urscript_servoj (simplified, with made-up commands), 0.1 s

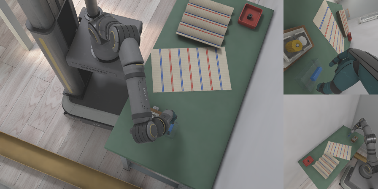R joints 38 38 -27 69 -125 -98 24, 419 -307 65, 40 -6 -91, 15 99 0, 31, tips 13 9 104, 13 69 105, 5 36 62. Torso joints 354. Base. Camera 380 -620 1150, -9 34 -94, 96 27 1
servoj([0.6675, 0.6698, -0.4768, 1.1984, -2.1832, -1.7111, 0.4239])
rq_move(157)
set_thumb([0.013, 0.009, 0.104])
set_index([0.013, 0.069, 0.105])
set_middle([0.005, 0.036, 0.062])
set_torso([0.354])
set_base([0.000, 0.000, 0.0000])

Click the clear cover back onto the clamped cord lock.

servoj([0.6662, 0.6695, -0.4773, 1.2065, -2.1836, -1.7050, 0.4189])
set_middle([0.005, 0.037, 0.062])
